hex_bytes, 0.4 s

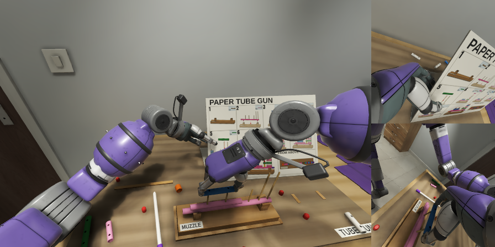R 80 320 225, -4 99 14, -99 -2 -15, 49, tips 15 2 124, 15 89 126, 6 44 68, -10 42 60. L 91 316 417, 88 44 -18, 7 -50 -86, 40, tips 15 -19 124, 23 -74 126, 6 -74 125, -10 -40 66. Base. Head 7 30. Camera 456, 0 50 86, 100 0 0

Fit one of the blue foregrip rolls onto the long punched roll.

8097FD843800800800A58800800800800800800800800800800800800800800800800800800944800800800800800800800800800800800800800800800800800
